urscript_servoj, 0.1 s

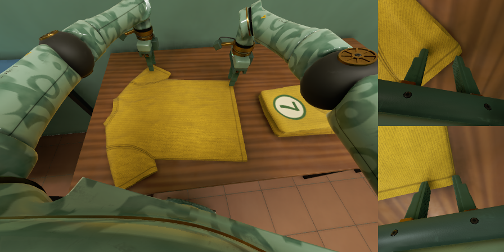R joints 103 -7 -105 26 -107 99 -100, 675 -49 31, 1 0 -100, 98 20 1, 36. L joints 94 24 -73 38 110 -111 -30, 689 317 28, -1 1 -100, 98 21 0, 40. Torso joints 207. Base. Head 14 60. Camera 191 16 423, 48 12 -87, 24 -97 0
servoj([1.8014, -0.1204, -1.8375, 0.4459, -1.8655, 1.7197, -1.7480]) # right
rq_move(172) # right
servoj([1.6491, 0.4265, -1.2758, 0.6574, 1.9147, -1.9345, -0.5264]) # left
rq_move(162) # left
set_torso([0.207])
set_base([0.000, 0.000, 0.0000])
set_head([0.2444, 1.0468])

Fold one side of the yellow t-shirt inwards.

servoj([1.7879, -0.1339, -1.8386, 0.4164, -1.8652, 1.7130, -1.7596]) # right
servoj([1.6397, 0.4183, -1.2748, 0.6396, 1.9012, -1.9159, -0.5453]) # left
set_head([0.2414, 1.0460])
